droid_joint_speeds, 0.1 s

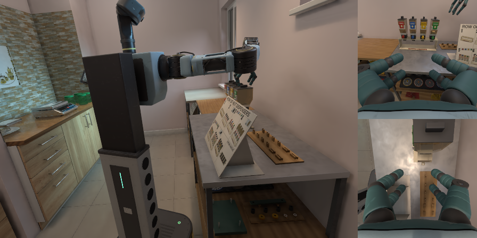R joints 87 94 -73 97 99 -84 72, 449 -494 331, 32 14 -94, 37 -93 -1, 53, tips 19 -34 131, 19 34 131, -19 34 131, -19 -34 131. L joints 80 62 -112 111 -137 -21 -64, 490 62 247, 42 -90 -14, -91 -42 0, 48, tips 19 32 115, 19 -32 115, -19 -32 115, -19 32 115. Torso joints 752. Base. Camera -738 -552 494, 88 37 -30, 36 -93 -9

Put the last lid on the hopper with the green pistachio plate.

done
